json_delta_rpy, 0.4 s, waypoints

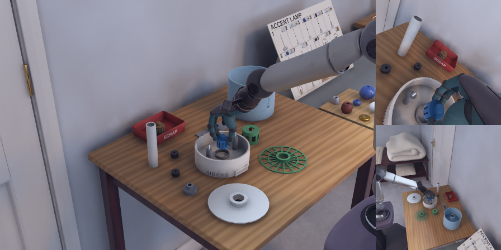R 549 62 86, 0 1 -100, 100 0 0, 29, tips 15 24 124, 24 68 125, 6 68 125, -10 42 56, -22 42 51. Base. Camera -273 967 867, 63 -59 -52, -69 -72 -2

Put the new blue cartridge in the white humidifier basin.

{"arm": {"position": {"x": -0.3, "y": 0.6, "z": -12.4}, "grip": 0.15, "thumb": {"thumb_x": 0.8, "thumb_y": 15.4, "thumb_z": -3.8}, "index": {"index_x": -1.2, "index_y": -8.7, "index_z": -2.1}, "middle": {"middle_x": -0.3, "middle_y": -7.6, "middle_z": -2.9}, "ring": {"ring_x": -0.2, "ring_y": 0.2, "ring_z": -0.1}, "little": {"little_x": 0.4, "little_y": 0.0, "little_z": -0.2}}}
